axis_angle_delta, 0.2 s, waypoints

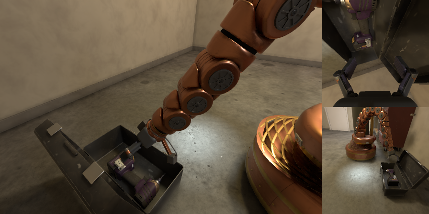R 615 407 223, 53 29 -80, -5 95 31, 96. Camera 341 621 627, 49 -67 -55, -81 -59 -1

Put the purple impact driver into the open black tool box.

position: 0.0 0.0 1.8; rotation: -0.56 0.79 -0.23 1.1; gripper: 9.6
